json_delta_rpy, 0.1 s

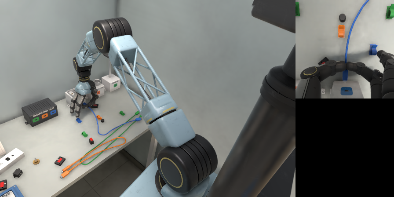R 792 -228 45, -15 2 -99, 10 99 1, 0, tips 0 -9 158, 30 95 176, 0 12 161, -30 95 176. Base. Camera -37 425 879, 43 -69 -58, -79 -60 12

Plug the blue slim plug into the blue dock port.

{"arm": {"position": {"x": 2.4, "y": 0.1, "z": 0.1}}}
